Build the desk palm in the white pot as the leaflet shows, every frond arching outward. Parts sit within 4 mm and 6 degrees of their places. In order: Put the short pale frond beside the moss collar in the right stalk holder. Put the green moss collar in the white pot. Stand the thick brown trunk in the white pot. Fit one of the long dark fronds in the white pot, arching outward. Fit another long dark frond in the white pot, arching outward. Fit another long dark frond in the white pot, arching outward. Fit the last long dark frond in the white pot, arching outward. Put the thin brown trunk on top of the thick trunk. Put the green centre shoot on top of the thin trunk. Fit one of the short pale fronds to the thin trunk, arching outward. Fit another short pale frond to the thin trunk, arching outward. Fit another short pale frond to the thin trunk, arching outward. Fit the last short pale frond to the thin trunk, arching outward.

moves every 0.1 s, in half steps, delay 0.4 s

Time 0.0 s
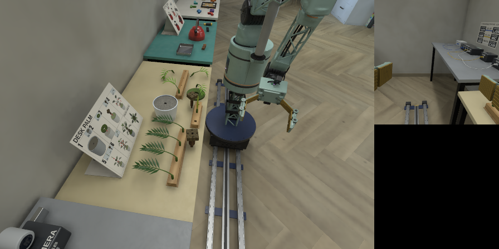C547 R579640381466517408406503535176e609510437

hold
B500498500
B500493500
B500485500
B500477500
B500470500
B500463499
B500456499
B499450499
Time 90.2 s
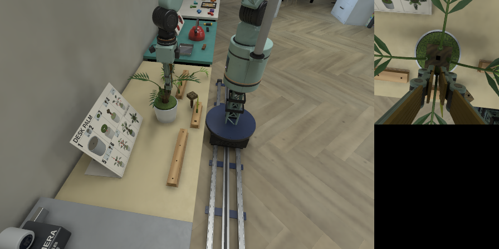C547 R474655468500600500515500599011e522470510

R500510500
R500512500
R500512500
R500512500
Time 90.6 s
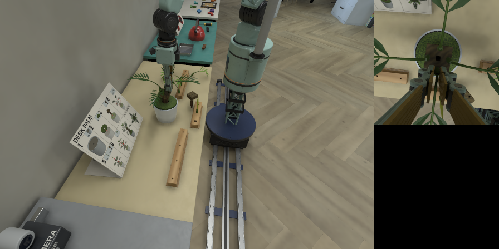C547 R474657468499600500515500599011e521472509

R500510500
hold
R500500500
hold
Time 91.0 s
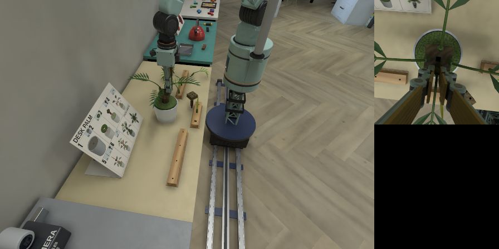C547 R474659468499600500515500599011e520473508

hold
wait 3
R500500500500500500515
R500500500500500500508
hold
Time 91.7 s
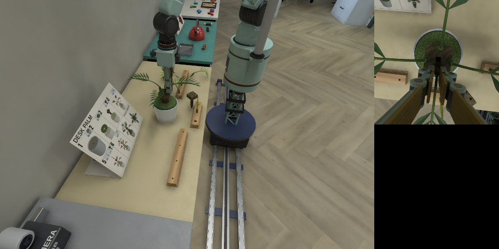C547 R474660468499600500515500599011e519473507

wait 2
R500494500
R500484500
R500470500
R500458500
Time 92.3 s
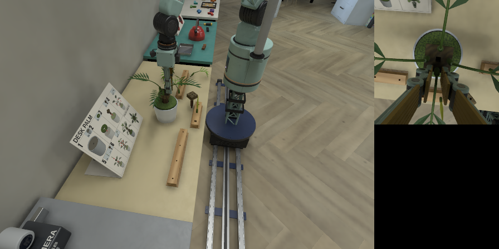C547 R474660468499600500515500599019e519473507

R500448500
R500444500
R500454500
R500470500
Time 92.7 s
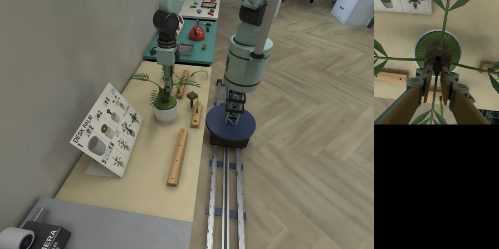C547 R474657468499600500515500599019e521472509

R500488500
hold
R500500500
hold
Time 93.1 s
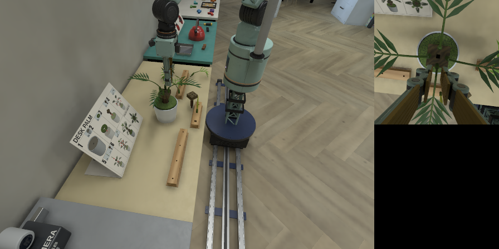C547 R474646468499600500515501599019e526465514

R500496500
R500480500
R500462500
R499446502
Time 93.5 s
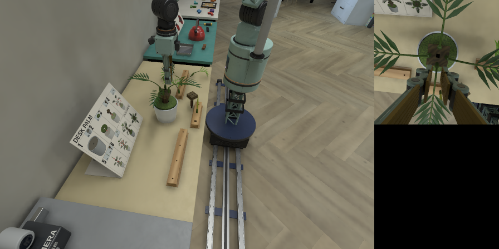C547 R474645468499600500515500599019e527465514

R497446500
R497452500
R500462500
R500480500
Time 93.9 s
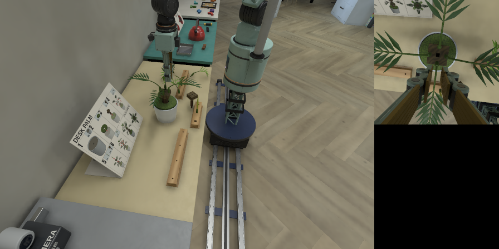C547 R474639468499600500515500599019e529463516

hold
hold
hold
hold
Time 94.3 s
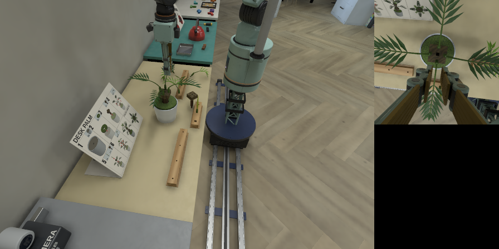C547 R474630468499600500515501599019e534458520

B500495500
B500487500
B501477500
B501468500
B500459500
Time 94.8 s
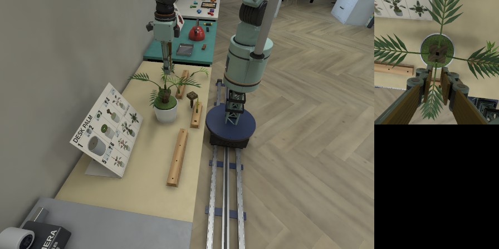C547 R474630469499600500515500599019e534458521

R502498501 B501451500
B501444500
B501439500
B501436500
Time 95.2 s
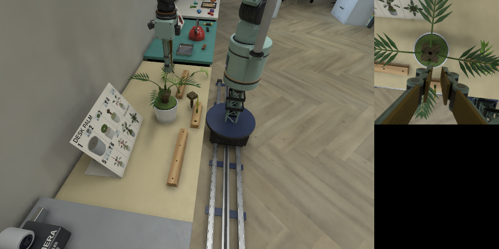C547 R475630476500600500515500599019e535458529

B501433500
B501431499
B502431500
B501433499
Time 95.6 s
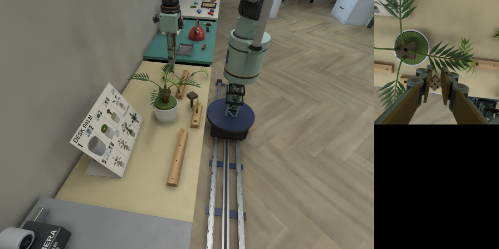C547 R479630498500600500515500599019e538458550

B501436500
B501440500
B501446500
B501453500
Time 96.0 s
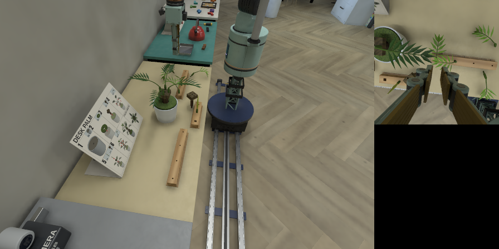C547 R482630527499600500515500599019e542458579

B501460500
B500468500
B500478500
B501488500
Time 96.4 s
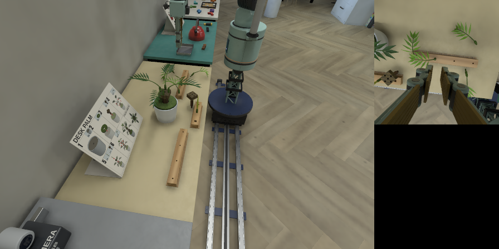C547 R486630551499600500515500599019e546458604

hold
hold
hold
hold
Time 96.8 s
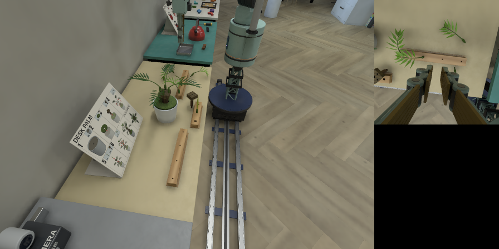C547 R488630565499600499515501599019e548458617

hold
hold
R507506490503496502540
R519514479509492505540
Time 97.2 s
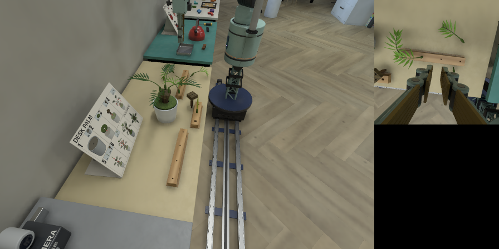C547 R488630566499600500515500599019e548458618

R524524468515490509540
R525530464517488513540
R527536458517486521537
R528540454516482525500
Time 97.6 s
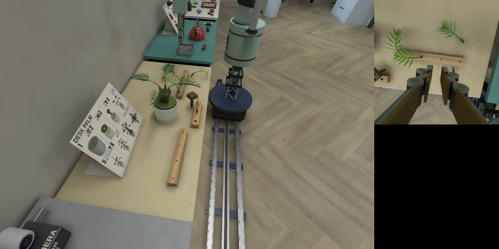C547 R489630565499600501514499599019e548458617

R531542450514480528500
R529544449511480531500
R527544448507480533500
R527546448504478534500
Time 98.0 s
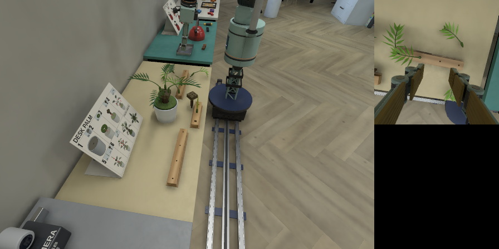C547 R494637557488598512505488599065e552462606

R525546448501476531500
R525544448500474530500
R523542450498474529500
R523542450498474529500
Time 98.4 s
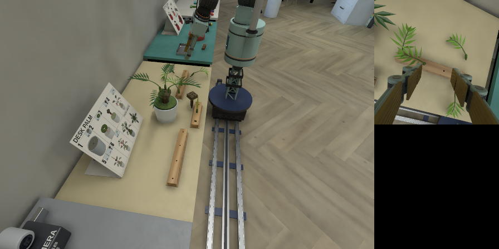C547 R499646546466592517495480598067e560468589

R522542451496472528500
R521542450495470526500
R521542453493470525500
R521542450489470524500
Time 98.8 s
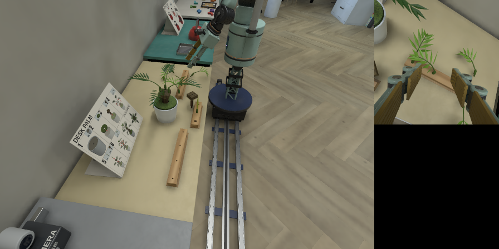C547 R504655536446583510482477596067e569476575

R521542450486468522500
R520542447482468517500
R522542449479468511500
R522542449477470507500
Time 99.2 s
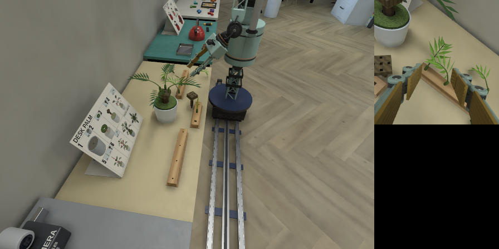C547 R508664526431573496468475591067e576487561

R521540453476474502500
R518538453477478497500
R516532459479482494500
R514528465482486494500
